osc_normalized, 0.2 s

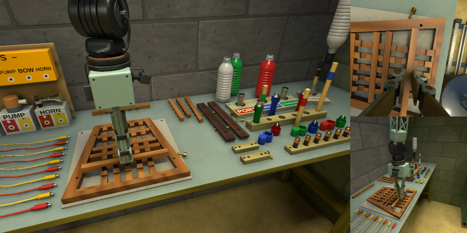R 613 -340 64, 0 0 -100, -100 1 0, 15. Base. Camera 152 -356 429, 84 -23 -50, -27 -96 -2

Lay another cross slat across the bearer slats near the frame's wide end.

[0.002, 0.003, -0.013, 0.001, 0.000, 0.012, 1.00, 0.000, 0.000, 0.000]
